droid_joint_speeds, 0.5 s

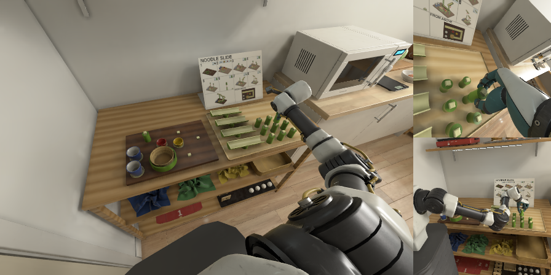R joints 12 60 81 31 -70 50, 438 -669 925, 0 0 -100, 58 -81 0, 24, tips 15 27 124, 24 67 126, 6 66 126, -10 42 56, -22 41 52. Torso joints 352. Base. Head -29 47. Camera 77 -45 1450, 57 -32 -75, -48 -88 1

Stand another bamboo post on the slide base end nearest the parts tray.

[0.18, -0.37, 0.31, -0.07, -0.16, -0.55, 0.90, 0.000, 0.000, 0.000, 0.000, 0.000, 0.000, 0.000, 0.000, 0.000, 0.000, 0.000, 0.000, 0.000, 0.000, 0.000, 0.000, 0.000, 0.000, 0.000, 0.00, 0.00]
